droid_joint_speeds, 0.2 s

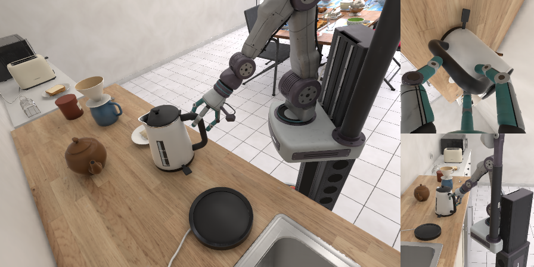R joints -15 2 143 -10 4, 410 93 156, 69 18 -70, 69 12 71, 49, tips 0 -51 123, 19 11 124, -18 11 123. Torso joints 645. Camera 315 677 597, 12 -76 -64, -99 -4 -14

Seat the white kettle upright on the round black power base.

[0.00, 0.00, 0.00, 0.00, 0.00, 0.64, 0.000, 0.000, 0.000, -0.014, -0.008, 0.000, 0.011, -0.006, 0.000, 0.000]
